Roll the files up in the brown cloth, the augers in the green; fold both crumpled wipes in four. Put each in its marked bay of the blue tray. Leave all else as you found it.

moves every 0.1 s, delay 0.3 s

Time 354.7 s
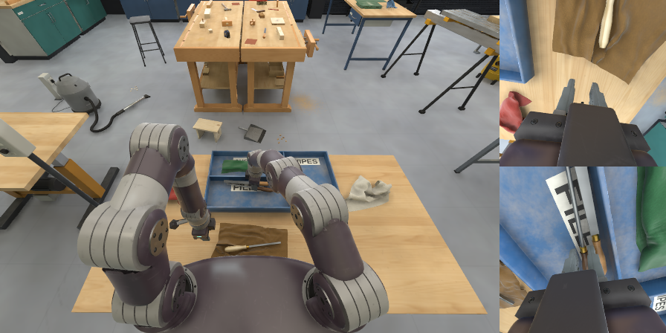C552 R507713384500600503517498598021e524613332 L456697319500600500499500400031e457570318 E500552

hold
hold
hold
hold
L500500503
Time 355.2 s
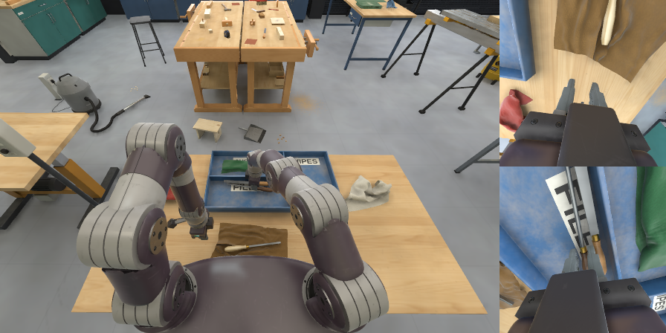C552 R507713384500600503517497598021e523613332 L455697320500600501499501400031e455570319 E500552

L500500505
L500501506
hold
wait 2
R500515498497500500479
hold
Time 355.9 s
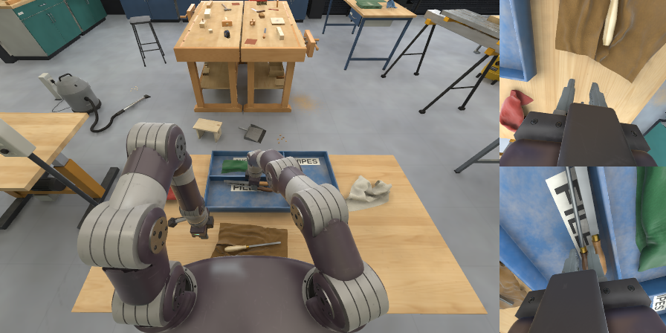C552 R507713384500600503517497598021e523613332 L455697321500600501499501400031e455570319 E500552

hold
hold
hold
hold
R501508498499500501532
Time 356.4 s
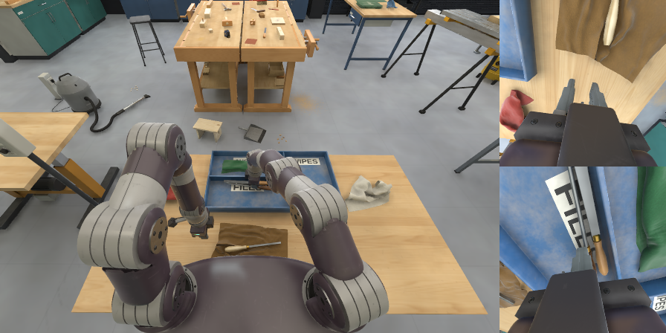C552 R507713384501600502517498598000e523614332 L455697321500600500499500400031e456570318 E500552

R502500497
R506490497
R511481497
R520480494
R526486491
R524491492
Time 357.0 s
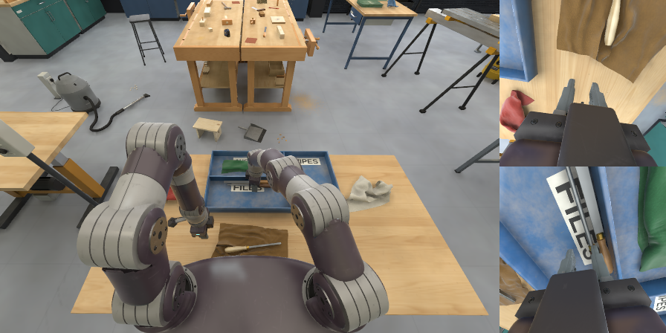C552 R507713382500600500517500598032e524611330 L455697320500600500499500400031e456570317 E500552

R518495495
R510497498
hold
hold
hold
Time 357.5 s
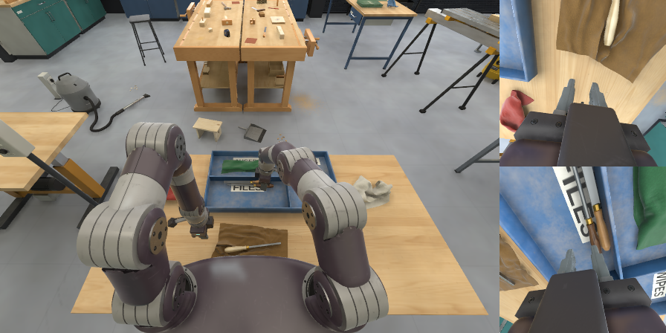C552 R519705379500600501517499598032e530601329 L455697320500600500499500400031e455570317 E500552

R498502505500497500477
R496505511500493500500
R494507519500490500500
R493509523500488500500
R495511516501492500500
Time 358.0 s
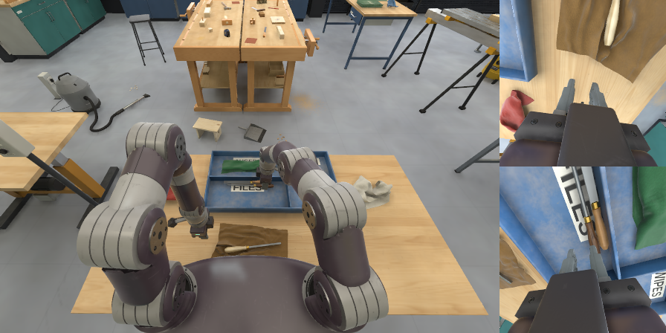C552 R519706381500600500514500599012e531602329 L455697320500600500499500400031e455570317 E500552

R498511507
R500508502501500500500
R501506500
R500504500
R500502500
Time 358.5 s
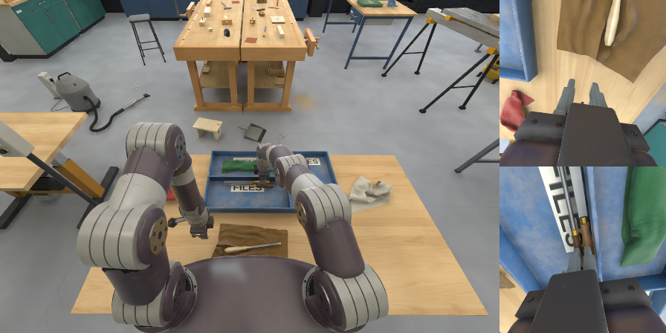C552 R517711388500600500501500600008e530613333 L455697320500600500499500400031e456570316 E500552

R500500499
hold
hold
R500501497
R500501495
R500501492
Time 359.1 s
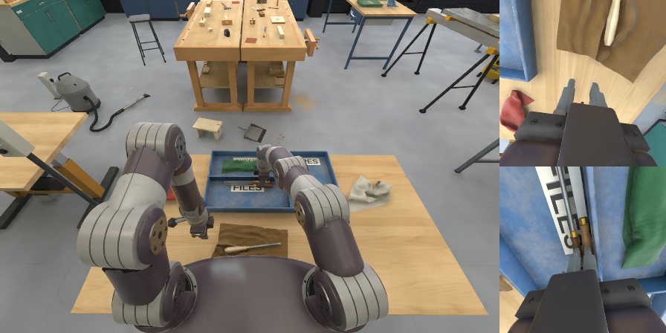C552 R517713389500600500501500600008e529616333 L455697320500600500499500400031e455570317 E500552

R501501489
R501501488
R500501488
R500501488
R500501488
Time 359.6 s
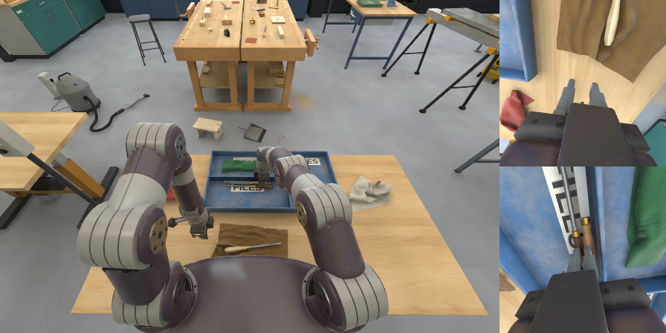C552 R517713386500600501502499600008e529613332 L455697320500600500499500400031e456570317 E500552

R501501489
R501501489
R500501490
R500501493
hold
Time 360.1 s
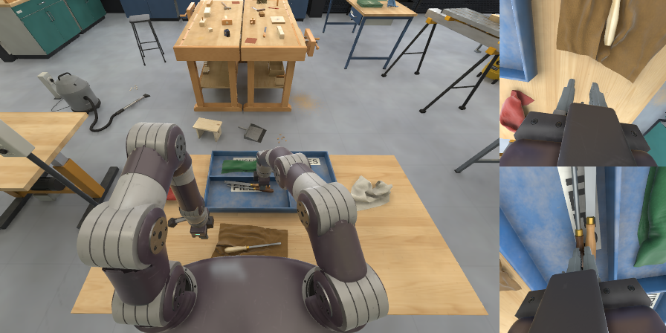C552 R517713381500600501502499600008e529609331 L455697320500600500499500400031e456570317 E500552

R501501497
hold
hold
R500499498 L500499499
R500496499
R499494500
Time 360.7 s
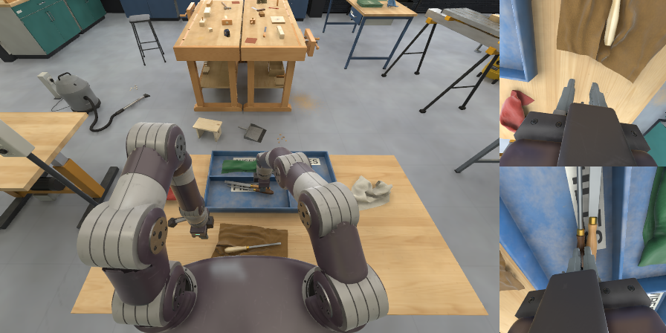C552 R516713379500600501501499600008e529608330 L455697320500600500499500400031e456570317 E500552

R499493500
R500495499
hold
hold
hold
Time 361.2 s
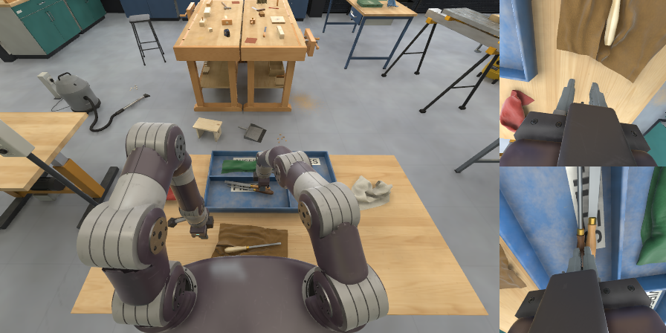C552 R516711379500600500502500600008e529606330 L455697320500600500499500400031e455570317 E500552

R499499500500502500540
R498498501500505500540
R497498502500507500540
R496498503500509500517
R495499503500509500500
R496501503500507500500
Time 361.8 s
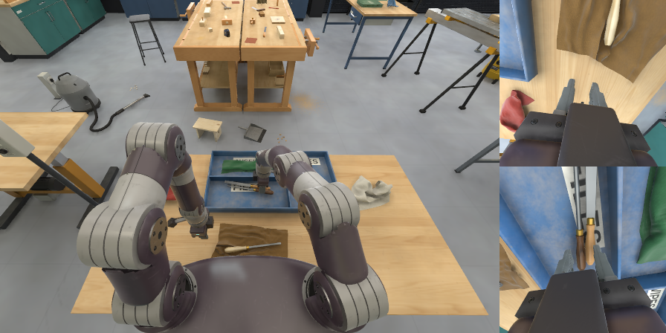C552 R515711379500600500506500600048e528606330 L455697320500600500499500400031e455570317 E500552

R497505502500504500500
R499509500
R500510499
R500511499
R500509499
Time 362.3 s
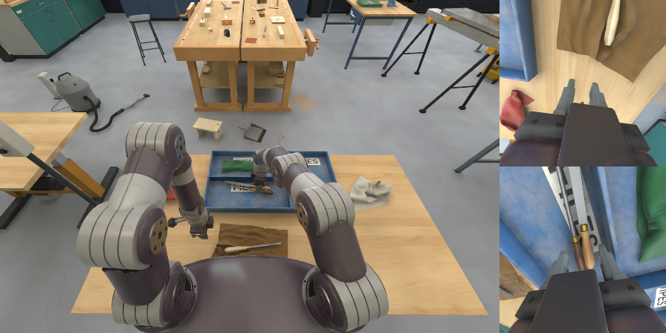C552 R513712381500600500519500598057e527609331 L455697320500600500499500400031e455570317 E500552

R500506499
R500502499
hold
R501499499
hold
